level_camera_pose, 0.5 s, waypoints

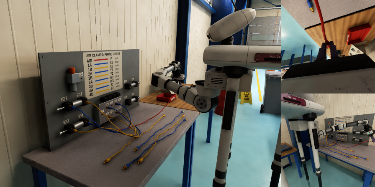R 342 359 1695, 26 87 42, -85 0 53, 14. Base. Camera 1443, 0 24 97, 100 -1 0
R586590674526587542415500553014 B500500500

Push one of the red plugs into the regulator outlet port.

R603550677522587545411499545000
